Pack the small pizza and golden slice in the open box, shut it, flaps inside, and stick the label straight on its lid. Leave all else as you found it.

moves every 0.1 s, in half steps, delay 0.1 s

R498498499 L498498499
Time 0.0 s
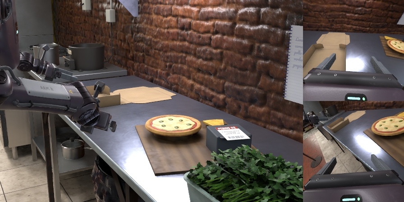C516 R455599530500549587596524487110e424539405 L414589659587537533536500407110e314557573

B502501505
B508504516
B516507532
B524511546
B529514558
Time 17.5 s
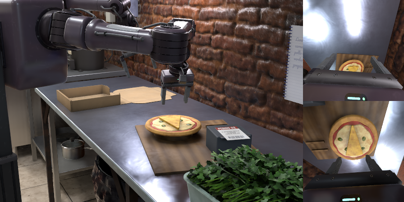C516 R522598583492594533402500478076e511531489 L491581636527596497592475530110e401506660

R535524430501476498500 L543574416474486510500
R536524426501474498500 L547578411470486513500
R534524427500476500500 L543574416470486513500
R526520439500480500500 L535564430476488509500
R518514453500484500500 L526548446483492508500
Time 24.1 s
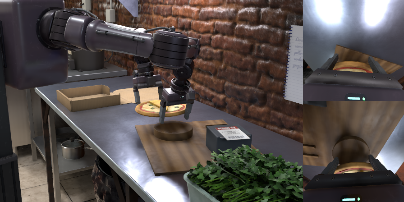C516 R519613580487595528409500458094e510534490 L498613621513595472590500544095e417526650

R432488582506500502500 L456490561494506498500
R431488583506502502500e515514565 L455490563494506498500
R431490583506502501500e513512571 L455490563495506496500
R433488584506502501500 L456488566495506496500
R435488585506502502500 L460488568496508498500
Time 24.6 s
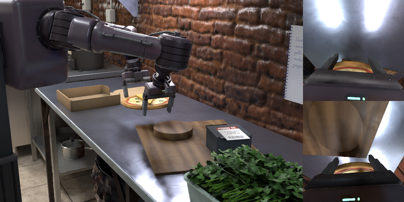C516 R503612600488594531407500463094e514539505 L485612640512594469592500538095e404524661

R437488584506504502500 L462490568496508498500
R439488585504504500500 L464490567496508498500
R441488586504504500500 L465490570496508498500
R444488589504506502500 L469490572497508497500
R447490588504506502500e482500592 L473492573499510497500e517488490
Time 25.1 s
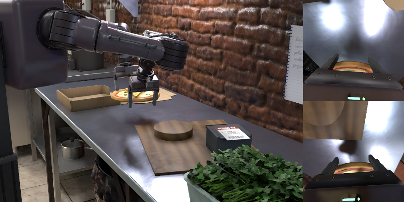C516 R489610620490594533405500470094e513542526 L474610662510594467595501531094e397521665

R448488589504508502500 L479492574498510499500
R454488587504508502500 L482490571498510499500
R463490571504506500500 L485490555498508499500
R471490553504504500500 L491490535499506497500
R481490529 L497494512
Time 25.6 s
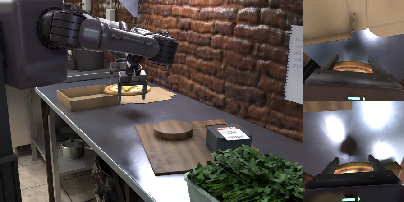C516 R478609641493594533402500479094e507542548 L467609684507594465598501522094e403519661

hold
L502496486
hold
hold
hold
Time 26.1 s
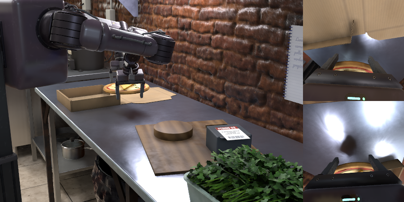C516 R476609644494594534402501480094e505542551 L466608687507594466598501521094e405520660

hold
B500500501
R494494504 B501501503
B501503505
B501504506
B501504507
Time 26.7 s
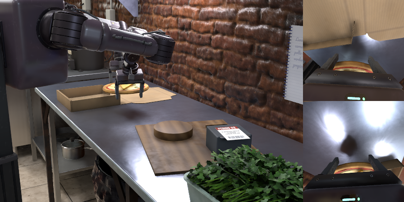C516 R475609646493594534402501479094e505542553 L465608687507594466598501522094e404520661

B502505509
B502506511
B503507513
B503507514
B503508515
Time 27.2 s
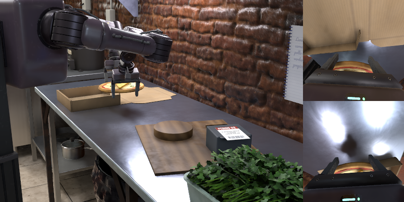C516 R470609652492594534403501475094e503542560 L458608693508594466597501525094e398520664

B503508515
B503509516
B503509517
B503509517
B503509517
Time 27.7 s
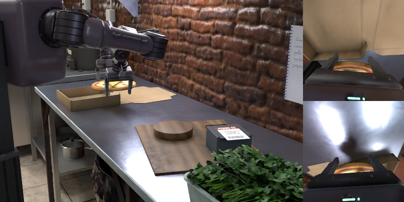C516 R461609661490594533405501470094e500542571 L447608702510594466595501531094e389520669

B503509517
B503509517
B503508516
B503508516
B503508515
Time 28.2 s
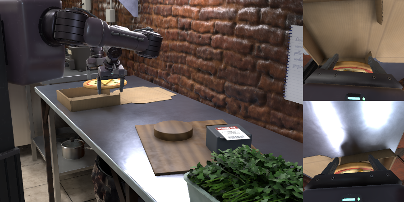C516 R451609670488594533407501464094e496542583 L435608710513594467593501537094e379520673

B503507514
B503507512
B502506511
B502505509
B501504508
